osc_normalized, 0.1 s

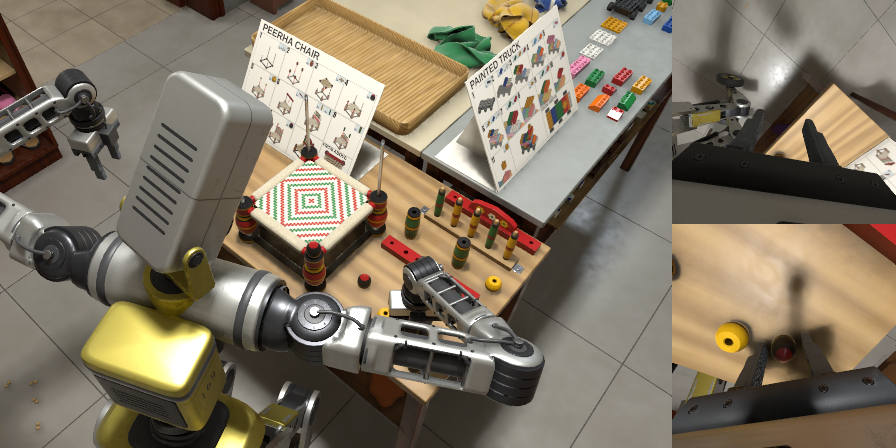R 287 -349 736, 1 0 -100, 31 -95 0, 48. L 349 379 942, 0 0 -100, 100 5 0, 54. Base. Camera -367 -395 1899, 59 20 -78, 32 -95 0

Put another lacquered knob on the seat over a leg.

[0.000, 0.000, 0.000, 0.000, 0.000, 0.000, 0.61, 0.000, 0.000, 0.000, 0.000, 0.000, 0.000, 0.02, 0.000, 0.000, 0.000]
